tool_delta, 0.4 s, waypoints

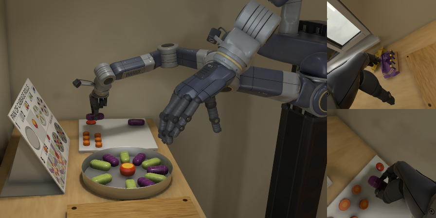R -255 586 1586, 0 100 0, -34 0 94, 11, tips 15 30 124, 15 68 125, 6 43 65, -9 41 58, -21 40 53. L 69 288 725, 0 100 0, 91 0 42, 96, tips 15 12 123, 21 -106 124, 4 -106 125, -13 -107 122, -28 -104 102. Base. Camera 675, 2 32 95, 100 -5 0

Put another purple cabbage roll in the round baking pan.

R507397492500500483489t501509498i501491498m500501498r499501499l500500499 L500500500 B500500500
